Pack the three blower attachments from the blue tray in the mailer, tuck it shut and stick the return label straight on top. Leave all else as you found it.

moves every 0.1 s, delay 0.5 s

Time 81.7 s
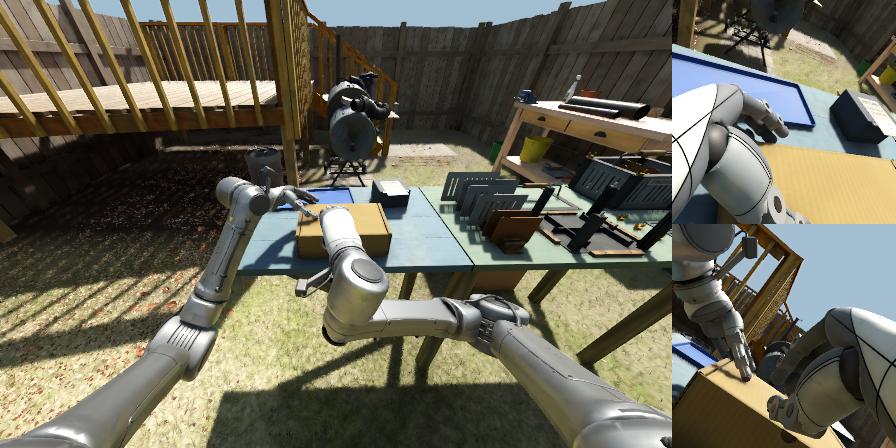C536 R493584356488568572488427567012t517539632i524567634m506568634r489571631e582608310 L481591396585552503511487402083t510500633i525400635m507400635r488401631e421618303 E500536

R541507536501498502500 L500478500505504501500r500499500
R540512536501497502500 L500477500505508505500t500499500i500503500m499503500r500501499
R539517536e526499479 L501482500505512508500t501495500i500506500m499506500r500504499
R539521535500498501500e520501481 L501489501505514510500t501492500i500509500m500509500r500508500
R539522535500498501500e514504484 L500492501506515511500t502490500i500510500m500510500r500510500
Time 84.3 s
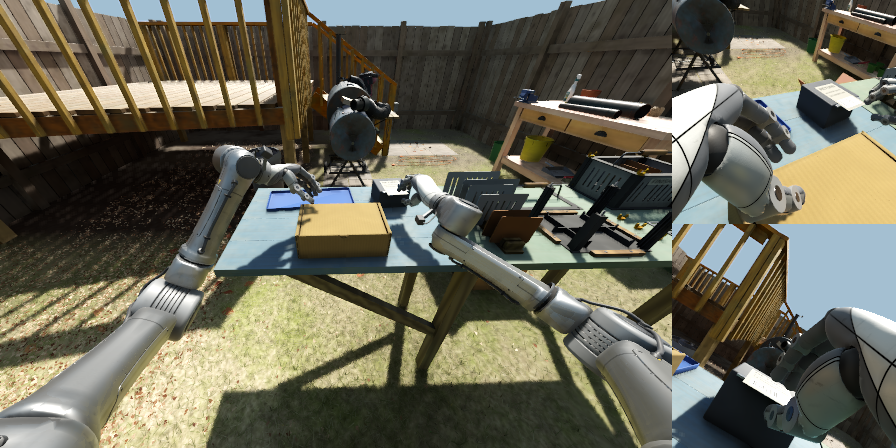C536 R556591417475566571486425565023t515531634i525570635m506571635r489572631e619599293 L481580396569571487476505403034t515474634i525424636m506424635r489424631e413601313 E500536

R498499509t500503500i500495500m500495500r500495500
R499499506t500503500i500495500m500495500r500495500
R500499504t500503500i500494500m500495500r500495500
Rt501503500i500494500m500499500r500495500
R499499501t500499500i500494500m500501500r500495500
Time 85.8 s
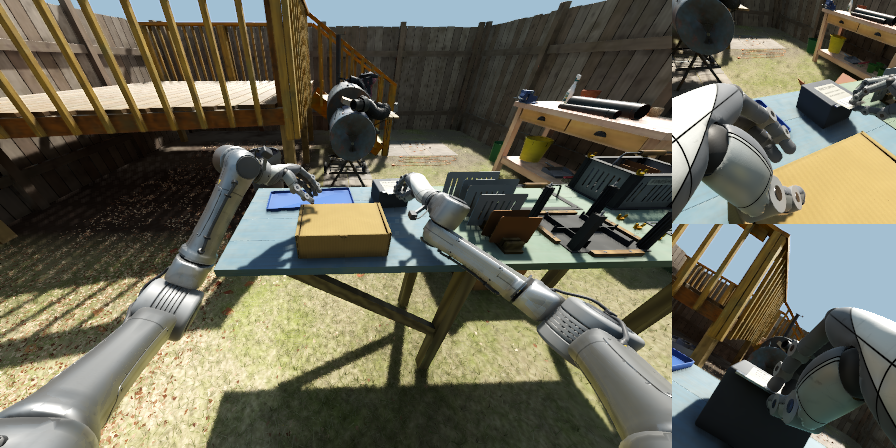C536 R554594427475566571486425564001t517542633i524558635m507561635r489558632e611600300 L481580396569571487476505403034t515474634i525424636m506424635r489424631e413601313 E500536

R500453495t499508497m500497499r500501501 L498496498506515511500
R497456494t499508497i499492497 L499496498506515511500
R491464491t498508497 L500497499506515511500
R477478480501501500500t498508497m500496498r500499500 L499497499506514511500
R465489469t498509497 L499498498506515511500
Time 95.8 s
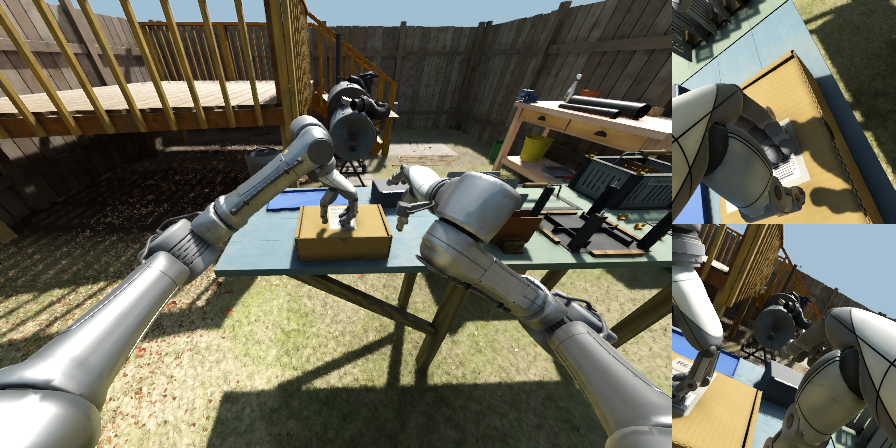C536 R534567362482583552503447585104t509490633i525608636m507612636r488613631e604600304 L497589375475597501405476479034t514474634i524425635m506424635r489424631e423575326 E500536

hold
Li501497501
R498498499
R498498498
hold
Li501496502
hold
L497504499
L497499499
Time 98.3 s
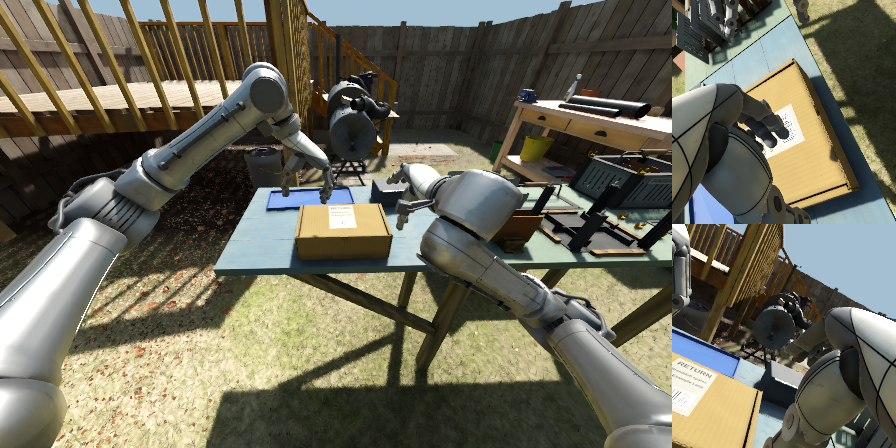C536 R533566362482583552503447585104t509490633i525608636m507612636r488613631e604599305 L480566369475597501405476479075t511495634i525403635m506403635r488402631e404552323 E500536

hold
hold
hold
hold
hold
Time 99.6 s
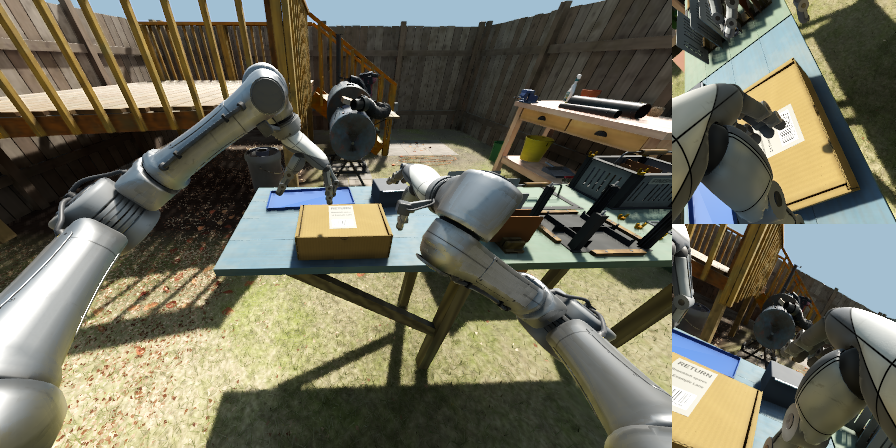C536 R533566362482583552503447585104t509490633i525608636m507612636r488613631e604600305 L480566369475597500405476479104t509510633i525388635m507387635r488387632e404552323 E500536

done
